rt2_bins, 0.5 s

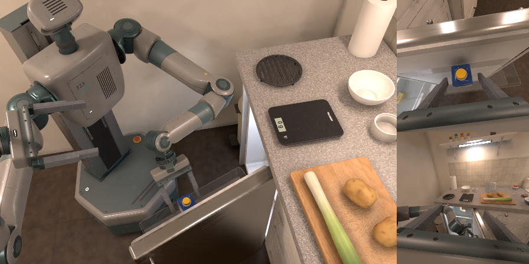R 452 -231 1224, 46 83 -31, 82 -53 -21, 128. L 594 -103 751, 48 -20 -85, -39 -92 0, 92. Camera 1003 -434 1834, -41 45 -79, 80 60 -8

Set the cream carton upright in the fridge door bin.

0 128 128 128 128 128 128 0 91 143 196 128 128 128 72
